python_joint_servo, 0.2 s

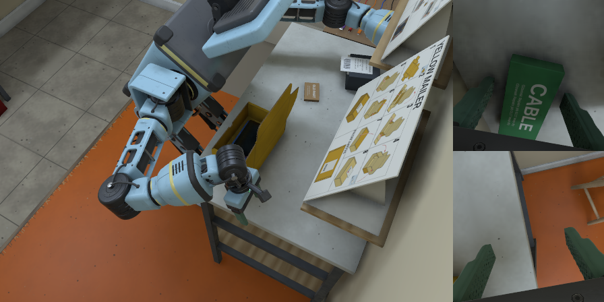R joints 125 80 -69 119 92 -97 37, 455 -408 956, 26 0 -97, 2 -100 0, 80. L joints 125 28 -93 43 80 -88 -97, 710 372 835, 8 19 -98, -92 38 0, 76. Torso joints 303. Base. Camera 652 -809 1951, -30 45 -84, 87 49 -4
right.servo_j([2.187, 1.404, -1.209, 2.083, 1.603, -1.699, 0.652])
right.gripper.move(0.080)
left.servo_j([2.179, 0.492, -1.619, 0.756, 1.400, -1.529, -1.693])
left.gripper.move(0.076)
torso.move(0.303)
base.move(0.000, 0.000, 0.000)

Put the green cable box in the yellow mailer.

left.servo_j([2.179, 0.490, -1.620, 0.754, 1.399, -1.530, -1.691])
left.gripper.move(0.074)
